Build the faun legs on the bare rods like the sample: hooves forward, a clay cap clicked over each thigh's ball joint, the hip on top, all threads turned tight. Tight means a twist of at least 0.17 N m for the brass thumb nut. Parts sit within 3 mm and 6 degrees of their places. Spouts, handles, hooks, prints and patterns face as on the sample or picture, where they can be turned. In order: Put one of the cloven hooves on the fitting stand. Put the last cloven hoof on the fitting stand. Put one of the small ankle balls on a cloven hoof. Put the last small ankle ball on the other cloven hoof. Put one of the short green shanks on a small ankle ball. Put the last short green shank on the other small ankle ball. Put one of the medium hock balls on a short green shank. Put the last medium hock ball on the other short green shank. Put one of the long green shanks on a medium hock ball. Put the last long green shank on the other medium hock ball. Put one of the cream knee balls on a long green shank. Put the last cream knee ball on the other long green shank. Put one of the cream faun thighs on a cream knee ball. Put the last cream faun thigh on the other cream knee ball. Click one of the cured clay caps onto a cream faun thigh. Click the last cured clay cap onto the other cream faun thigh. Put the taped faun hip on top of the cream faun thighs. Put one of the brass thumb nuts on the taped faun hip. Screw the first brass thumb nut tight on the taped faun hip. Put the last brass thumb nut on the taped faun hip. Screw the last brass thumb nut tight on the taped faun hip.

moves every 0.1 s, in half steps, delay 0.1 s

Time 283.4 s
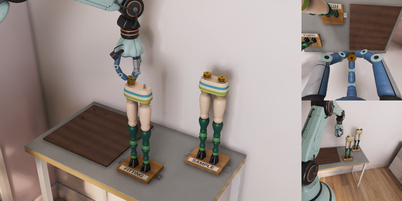C530 R483647552498600504447495585018t500483646i515509646m485509646e409559515

R516444447500466502500
R520448443500464500500
R518456441500466500500
R518464439500466502500
R520470435500466502500
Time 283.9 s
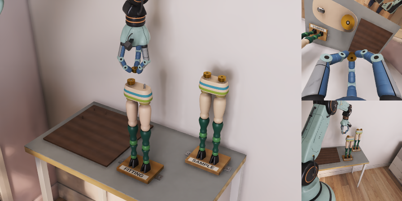C530 R487634536495600504423494563018t500483646i515509646m485509646e409556508

R523480431500464500500
R521486429500466500500
R521494429500468502500
R520500435502470502500
R515504451502478500500
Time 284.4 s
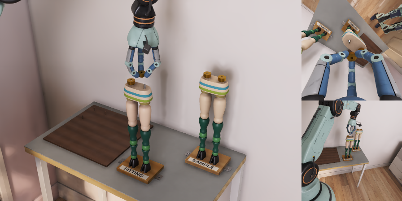C530 R493631517493600503407492536018t500483646i515509646m485509646e413557500

R510504469500486500500
R505502486
R502500496498498500500
R500500500
hold
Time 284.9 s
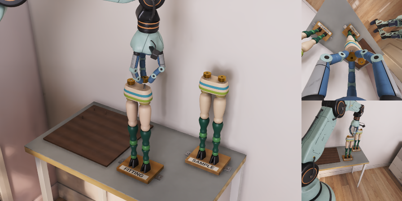C530 R494631512492600502405492529018t500483646i515509646m485509646e414558498

hold
R498502502500500496500
R496506502501500492500
R496508500
R498512500500500496500
R502512500500500496500
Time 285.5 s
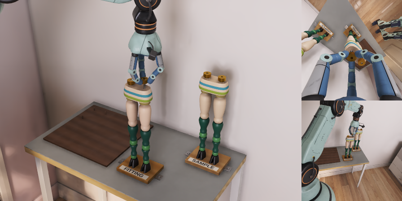C530 R494633512496600503404496529018t500483646i515509646m485509646e411556498

R500510502498500498500
R498510502496500496500
R498510502496508496500
R500506502498544498500t500513493i486492492
R500502502500584500500
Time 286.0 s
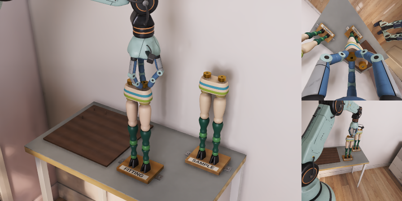C530 R494636513500600500407500536018t500483646i515508646m485509646e410555499

R500502502500602500500
R500502500500604500500m514490492
R498500500500606500500
R500500500500604502500
R500502500500604502500i485494493
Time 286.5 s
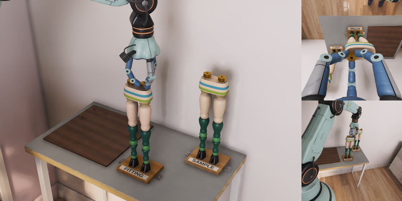C530 R494636513500600500476500597018t500483646i515508645m485508646e410555499

R500500500500604500500
R500500502500606500500
R500500500500604500500
R500500500500604500500
R498500500500606500500
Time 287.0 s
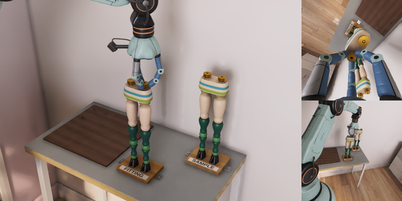C530 R494636513500600500568500573018t500483646i515509646m485509646e410555499

R500500500500606500500
R500500500500604500500
R500500500500604500500
R500500500500604500500
R498500500500606500500
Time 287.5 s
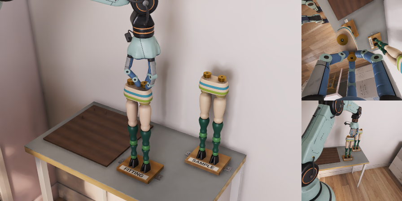C530 R494636513499600500598500482018t500483646i515509646m485509646e410555499

R498500500500606500500
R500500500502604500500
R500500500502606500500
R498500500500604500500
R498500500500606502500
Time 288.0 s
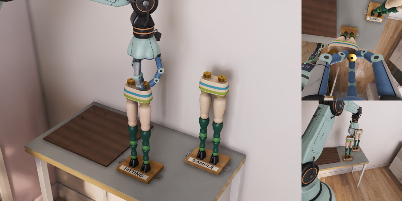C530 R494636513499600500537501407018t500483646i515509646m485509646e410555499

R498500500500604502500
R498500500500604500500
R498500500500604500500
R498500500500604500500i485492492m513489492
R500500502500606500500
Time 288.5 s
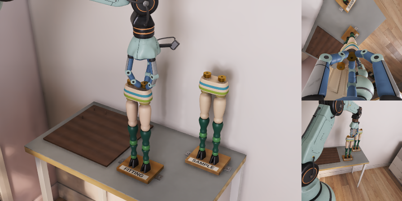C530 R494636513499600500442500418018t500483646i516509646m486509646e410555499

R498500502500598500500
R498500500500560500500
R500500502500520500500
hold
hold
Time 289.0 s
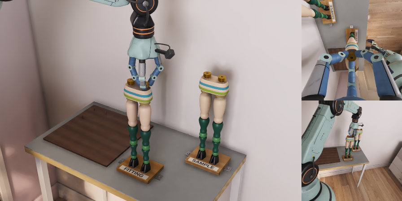C530 R494636513499600500407500463018t500483646i516508646m485508646e410555499

Rt500510496i489494495m510492495
Rt500504499i496498499m504497499
Rt500499500i501501500m499500500
Rt500497500i502502500m497502500
R500502500t500497499i502502499
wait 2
Rt500499500i501500500m498501500
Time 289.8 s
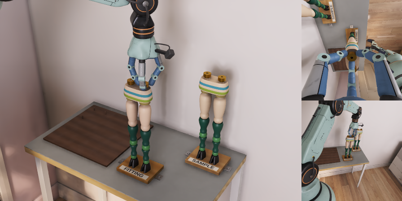C530 R494636513499600500407500463026t500479646i519511646m482510646e410555499

R500500500500494500500i501500501
R500500500500454500500t500499501i501501501
R500500500500412500500
R500500500500396500500
R500500500500392500500t500499500
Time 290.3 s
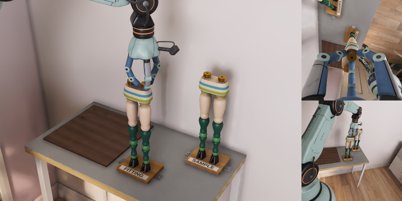C530 R494636513499600500440500420029t500478647i520511646m481511646e410555499

R500500500500390500500
R500500500500390500500
R500500500500392500500
R500500500500390500500
R500500500500392500500
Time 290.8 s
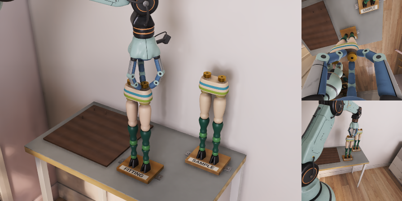C530 R494636513499600500540500408029t500477647i520511646m481511646e410555499

R500500500500392500500
R500500500500390500500
R500500500500390500500
R500500500500392500500
R500500500500392500500
